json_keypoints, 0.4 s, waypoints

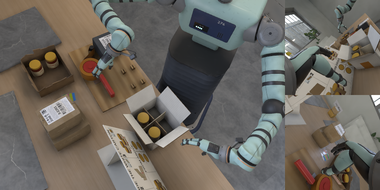R 453 -335 208, -5 -12 -99, 93 -37 0, 57, tips 13 4 105, 18 74 105, 4 74 106. L 594 150 237, 4 -42 -91, -10 90 -42, 81, tips 13 10 103, 18 -89 104, 3 -89 105. Base. Camera 1031 52 1282, -46 -15 -88, -45 89 8
{"right": {"points": [458.1, -320.4, 326.7, 416.6, -320.4, 207.6, 488.6, -348.9, 207.7], "thumb": [12.8, 4.1, 104.6], "index": [17.9, 74.0, 105.4], "middle": [3.6, 74.3, 105.5]}, "left": {"points": [588.8, 200.0, 345.9, 589.4, 195.0, 215.8, 599.0, 104.3, 258.3], "thumb": [12.7, 10.3, 103.3], "index": [17.8, -89.0, 104.3], "middle": [3.4, -89.5, 105.3]}, "base": [0.0, 0.0, 0.000]}

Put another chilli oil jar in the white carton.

{"right": {"points": [452.1, -473.7, 309.8, 413.4, -457.9, 190.9, 468.4, -512.0, 190.8], "thumb": [12.8, 3.5, 104.6], "index": [17.9, 73.8, 105.4], "middle": [3.2, 75.0, 105.5]}, "left": {"points": [588.9, 200.0, 345.8, 589.4, 195.1, 215.8, 599.1, 104.3, 258.2], "thumb": [12.7, 10.2, 103.3]}, "base": [0.0, -0.1, 0.000]}
